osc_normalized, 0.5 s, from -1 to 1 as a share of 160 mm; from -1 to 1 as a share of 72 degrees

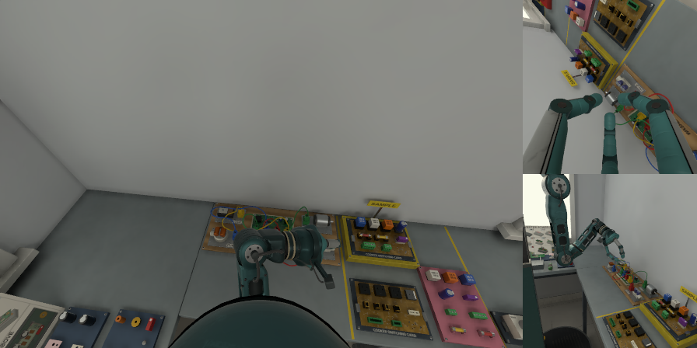R 354 -174 252, 29 -58 -77, 15 82 -56, 28, tips 0 -22 152, 20 11 153, -20 11 153. Base. Camera 109 -2 824, 67 -2 -74, -2 -100 0

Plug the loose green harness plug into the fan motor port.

done
